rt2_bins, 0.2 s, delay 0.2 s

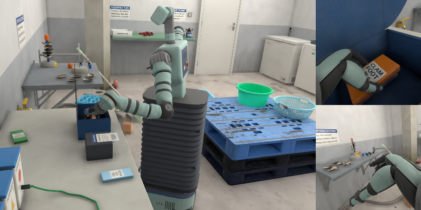R 265 -407 103, 73 52 -45, 66 -70 26, 61, tips 13 -11 103, 13 89 104, 5 37 63. L 327 538 57, 19 -47 -86, -93 -37 -1, 37, tips 14 -5 105, 12 -72 105, 5 -38 52. Base. Camera -288 1764 668, 20 -91 -36, -97 -23 6

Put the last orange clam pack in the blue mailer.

0 128 128 128 128 128 128 62 128 128 128 128 128 128 128 128 128 128 128 129 126 126 128 127 128 130 128 128 126 128 128 128 128 128 128 128
